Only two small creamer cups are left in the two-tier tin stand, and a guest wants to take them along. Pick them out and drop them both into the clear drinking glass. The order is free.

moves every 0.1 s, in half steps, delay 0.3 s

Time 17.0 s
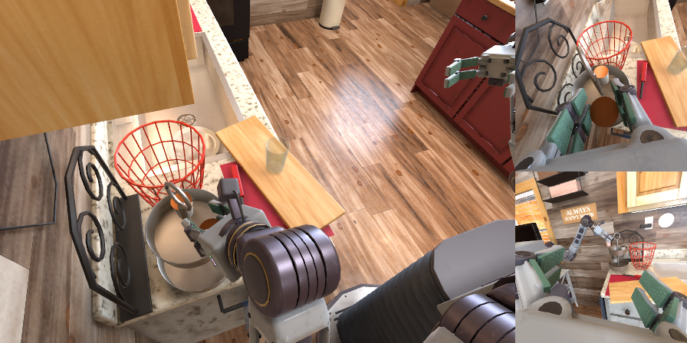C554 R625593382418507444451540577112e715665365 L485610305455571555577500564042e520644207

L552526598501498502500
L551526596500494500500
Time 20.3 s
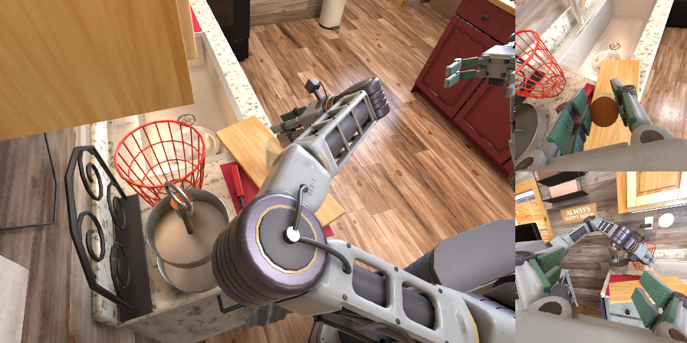C554 R625593382418507444451540577112e715666365 L524634386441571539555501583042e505576279

L502536499
L503526498500502500511e503500510
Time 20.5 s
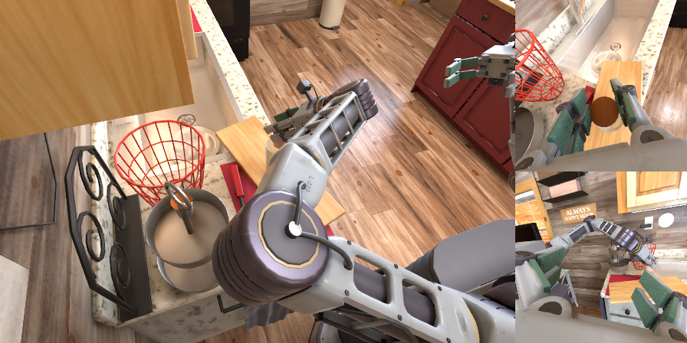C554 R625593382418507444451540577112e715666365 L520637388441571539555501583042e505576280

L503512498e503496508
Le504494505
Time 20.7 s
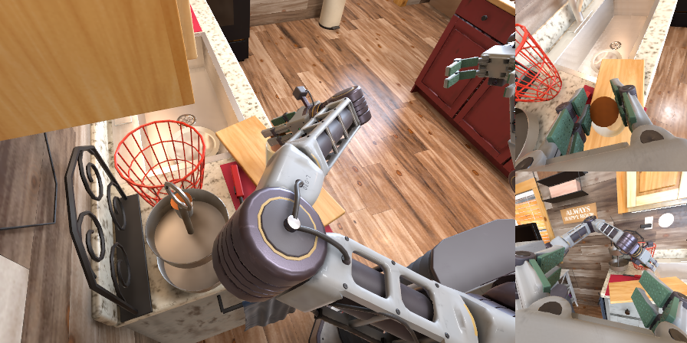C554 R625593382418507444451540577112e715666365 L519642389441571539555501583042e505577281

hold
hold
